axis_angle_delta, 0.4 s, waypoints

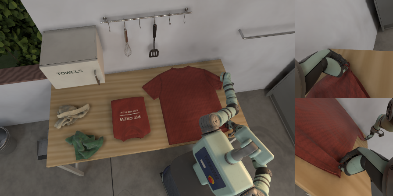R 336 225 813, 0 0 -100, 23 97 0, 0, tips 15 37 102, 19 48 104, 4 45 103. L 534 615 813, 0 0 -100, -71 -70 0, 0, tips 12 -41 100, 19 -48 104, 3 -48 103. Base. Camera -452 -32 2335, 18 43 -89, 92 -38 0

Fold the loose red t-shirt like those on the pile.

right position: -0.1 0.2 0.7; thumb: 0.3 2.9 -1.7; index: -0.3 -2.2 -1.1; middle: 0.0 -0.8 -0.4
left position: -0.2 0.0 1.5; rotation: -0.13 -0.37 0.92 1.6; thumb: 0.5 -2.2 -1.4; index: -0.3 2.0 -1.0; middle: 0.1 0.9 -0.4
base: 0.0 0.0 0.0
